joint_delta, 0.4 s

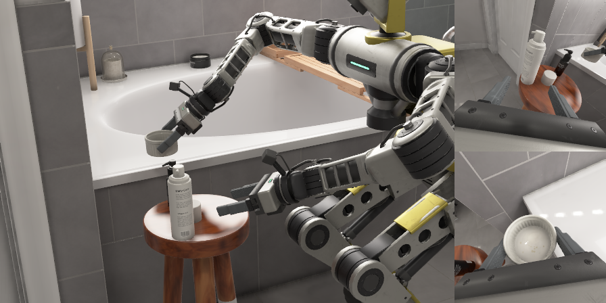R joints 96 83 -121 120 -157 50 -95, 476 -402 592, 73 -20 -65, -26 -97 0, 89. L joints 85 46 -122 121 -27 -36 110, 464 45 598, 68 -65 -35, -69 -73 0, 78. Torso joints 88. Camera 960 1260 1227, -35 -86 -36, -92 39 -4

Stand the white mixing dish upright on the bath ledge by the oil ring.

R477497515315565361423487
